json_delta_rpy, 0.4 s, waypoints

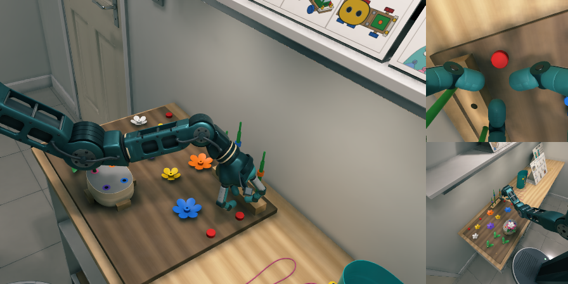R 647 -314 880, 17 -9 -98, -64 74 -18, 28, tips 0 -22 136, 19 11 136, -20 11 136. Base. Camera 119 -850 1634, 49 62 -61, 82 -58 7

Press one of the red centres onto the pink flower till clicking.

{"arm": {"position": {"x": 0.1, "y": -1.4, "z": -16.0}, "rotation": {"roll": 0.0, "pitch": 0.1, "yaw": 0.0}, "index": {"index_x": 0.2, "index_y": -0.2, "index_z": -0.1}, "middle": {"middle_x": -0.2, "middle_y": -0.2, "middle_z": -0.1}}}
